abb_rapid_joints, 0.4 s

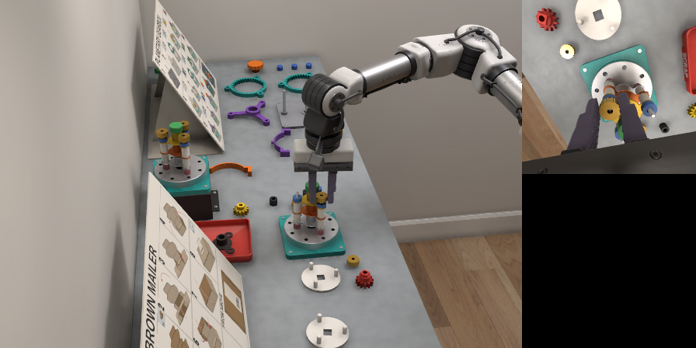R joints 81 103 -86 110 -76 89 -54, 660 -197 926, 0 0 -100, 99 -12 0, 23. Torso joints 580. Base. Camera 900 930 1740, -9 -83 -55, -99 12 -3
MoveAbsJ [81.3,103.0,-85.8,109.8,-76.4,89.4,-54.0], vmax, fine, tool0;
g_MoveTo 23.3;
Set_torso [580.2];
Set_base [0.0,0.0,0.0];

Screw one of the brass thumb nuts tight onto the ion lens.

MoveAbsJ [81.3,102.6,-85.5,109.9,-76.8,89.8,-58.2], vmax, fine, tool0;
g_MoveTo 38.3;
Set_base [-0.1,0.0,0.0];
